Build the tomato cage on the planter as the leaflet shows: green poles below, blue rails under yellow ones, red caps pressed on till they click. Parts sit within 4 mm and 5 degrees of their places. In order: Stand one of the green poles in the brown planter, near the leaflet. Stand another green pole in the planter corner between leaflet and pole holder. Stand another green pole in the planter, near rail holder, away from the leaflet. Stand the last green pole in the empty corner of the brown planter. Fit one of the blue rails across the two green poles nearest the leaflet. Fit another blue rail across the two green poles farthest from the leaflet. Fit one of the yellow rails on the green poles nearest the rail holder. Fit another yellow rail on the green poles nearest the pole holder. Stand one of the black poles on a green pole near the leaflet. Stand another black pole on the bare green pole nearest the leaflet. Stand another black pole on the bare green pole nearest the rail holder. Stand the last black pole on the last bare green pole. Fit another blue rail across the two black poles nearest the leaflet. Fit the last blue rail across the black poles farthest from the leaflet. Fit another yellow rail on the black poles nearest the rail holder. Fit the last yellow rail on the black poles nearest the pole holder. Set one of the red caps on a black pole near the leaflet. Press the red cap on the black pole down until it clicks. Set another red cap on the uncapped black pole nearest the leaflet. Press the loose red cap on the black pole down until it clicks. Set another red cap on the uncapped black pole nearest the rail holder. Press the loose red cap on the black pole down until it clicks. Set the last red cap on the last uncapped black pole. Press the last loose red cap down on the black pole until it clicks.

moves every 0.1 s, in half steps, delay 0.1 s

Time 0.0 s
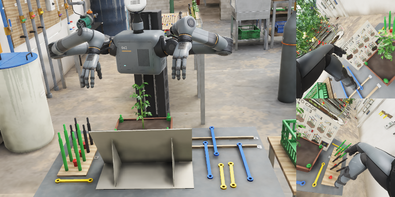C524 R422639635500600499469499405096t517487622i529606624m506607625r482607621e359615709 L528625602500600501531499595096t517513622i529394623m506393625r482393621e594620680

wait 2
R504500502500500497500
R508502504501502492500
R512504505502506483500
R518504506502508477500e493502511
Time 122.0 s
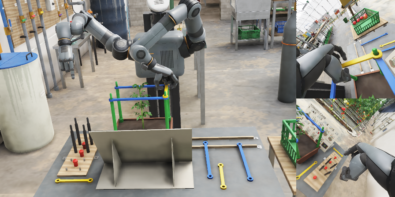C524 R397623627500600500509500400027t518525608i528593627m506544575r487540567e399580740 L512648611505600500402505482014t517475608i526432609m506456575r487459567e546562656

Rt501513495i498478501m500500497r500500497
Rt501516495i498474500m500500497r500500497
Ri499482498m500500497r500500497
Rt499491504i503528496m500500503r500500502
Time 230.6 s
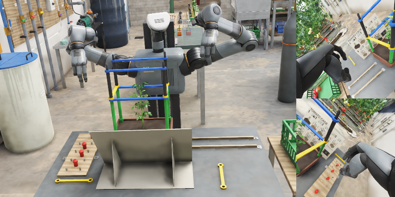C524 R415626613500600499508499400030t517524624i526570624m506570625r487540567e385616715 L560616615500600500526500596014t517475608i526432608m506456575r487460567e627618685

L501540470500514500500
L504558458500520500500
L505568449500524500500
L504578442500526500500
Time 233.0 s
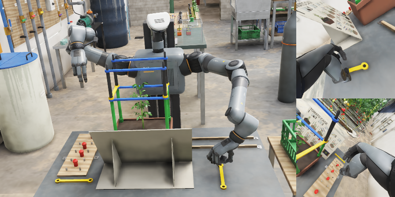C524 R415626613500600499508499400030t517524624i526570624m506570625r487540567e385616715 L565716544500600501599500513014t517475608i526432608m506456575r487460567e598637627

L503542495
L503522497
hold
hold
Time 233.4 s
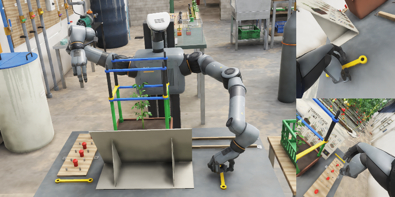C524 R415626613500600499508499400030t517524624i526570624m506570625r487540567e385616715 L565724542501600501600499509014t517475608i526432608m506456575r487460567e592646623

L500498500500500500500
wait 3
L500516500t500495500i500504500
L499530498
L500524500i499504500
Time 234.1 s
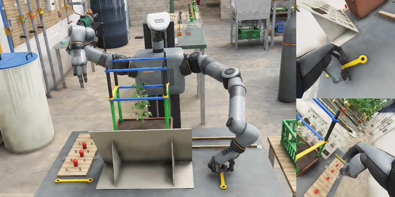C524 R415626613500600499508499400030t517524624i526570624m506570625r487540567e385616715 L565725542501600501600499509013t517474608i526433608m506456575r487460567e592647623

Li499504500
Li500504501
L500506500t500499501i499504501
Lt500498501i499504501
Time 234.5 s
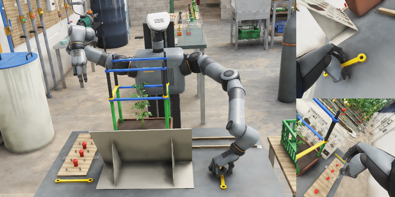C524 R415626613500600499508499400030t517524624i526570624m506570625r487540567e385616715 L565727542500600501600499509007t517470607i525438608m506456575r487460567e590648622

Lt500497500i499505500
Lt500497500i499505500
Lt500499499i500502499
L503500500t501494497i500506496m500500498r500500498
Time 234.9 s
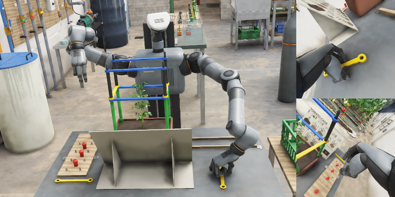C524 R414626613500600499508499400030t517524624i526570624m506570625r487540567e385616715 L565727542500600501600500509003t517469607i525443609m506456575r487460567e590648622

L503494500t502489495i499510494m500500497r500500497
L502482499t502488495i499511493
L500476500t502487495i499513493m500500497r500500497
L498482501m500500497r500500497
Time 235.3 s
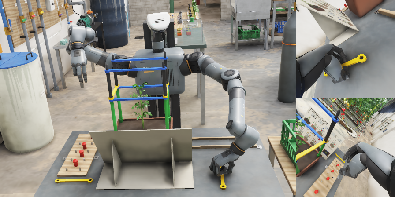C524 R415626613500600500508500400030t517524624i526570624m506570625r487540567e385616715 L565726542501600501600499509002t517468607i525443608m506456572r487459564e591647623

Lm500500497r500500497
Lt503487494m500500497r500500497
hold
L501496502m500500497r500499497
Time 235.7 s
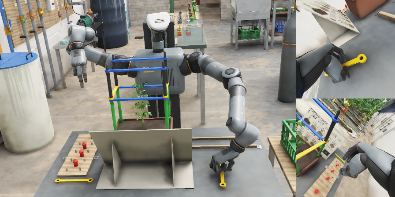C524 R415626613500600499508499400030t517524624i526570624m506570625r487540567e385616715 L565723542501600501600499509002t517468607i525443609m506456568r487459561e592646623

L499480506
L499462508m500500497r500499498
L498444520e534456519
L496430529m500499498r500499499e541442531
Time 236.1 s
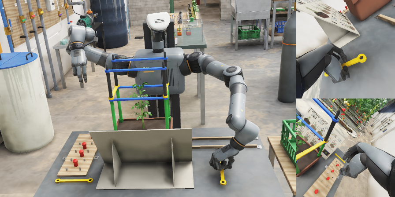C524 R415626613500600500508500400030t517524624i526570624m506570625r487540567e385616715 L565719543501600501600499509002t517468607i525443609m506456565r487458558e595643624

L495418541
L494410549
L494406552
L492408553501498502500e539448553
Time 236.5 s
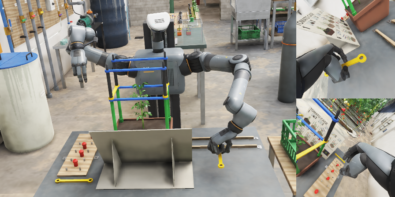C524 R415626613500600500508500400030t517524624i526570624m506570625r487540567e385616715 L564702551501600500600499509002t517468607i525443609m506455563r486457557e605631633

L492410553e533452553
L490410554e530460553
L488410554e526466551
L484410552e521472547
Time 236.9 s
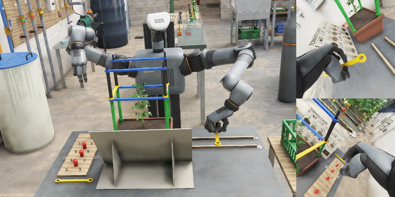C524 R415626613500600500508500400030t517524624i526570624m506570625r487540567e385616715 L562682563500600500599500510002t517468607i525443609m506455563r486457557e613621644

L479412551501500502500e517476543
L475410549e513478538
L470412548e508480532
L466414546500500500500e505482525
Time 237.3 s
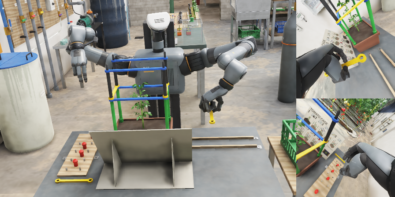C524 R415626613500600500508500400030t517524624i526570624m506570625r487540567e385616715 L557663574499600500599501511002t517468607i525443609m506455563r486457557e617615654

L462414545e501482520
L457416543501498502500e497480513
L452418542
L449418539
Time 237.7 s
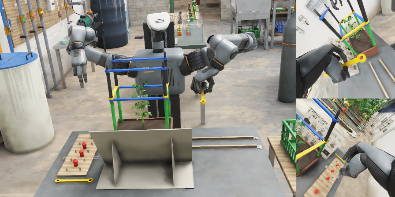C524 R415626613500600500508500400030t517524624i526570624m506570625r487540567e385616715 L549644584499600500599501511002t517468607i525443609m506455563r486457557e618611659

L445420537
L442420537
L441422536
L440424534e473468489
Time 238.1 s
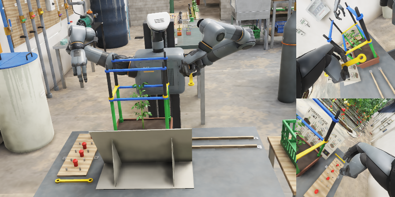C524 R415626613500600499508500400030t517524624i526570624m506570625r487540567e385616715 L537626592498600500599502512002t517468607i525443609m506455563r486457557e615606657

L438424535500498503500e468464490
L437424537e467466488
L436426535e464466485
L437434534t503487495i499513491e463466486
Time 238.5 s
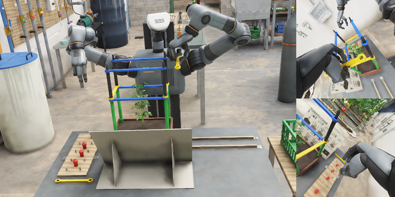C524 R415626613500600500508500400030t517524624i526570624m506570625r487540567e385616715 L524609600497600500599503512002t517468607i525443609m506455563r486457557e608599655

L443456531e468472493
L453480528
L474510516
L493530504
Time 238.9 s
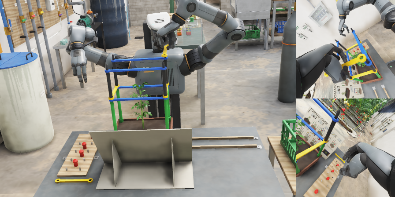C524 R414626613500600500508500400030t517524624i526570624m506570625r487540567e385616715 L511599607497600500599503512002t517468607i525443609m506455563r486457557e601593653

L502524499
hold
L500500500
hold
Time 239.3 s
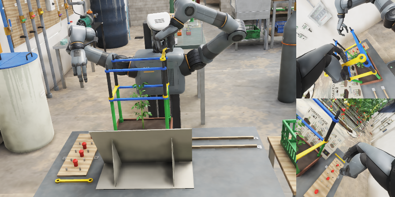C524 R415626613500600500508500400030t517524624i526570624m506570625r487540567e385616715 L511603608497600500599503512002t517468607i525443609m506455563r486457557e602594653

hold
hold
L501506502497498503500
L503510503495498504500
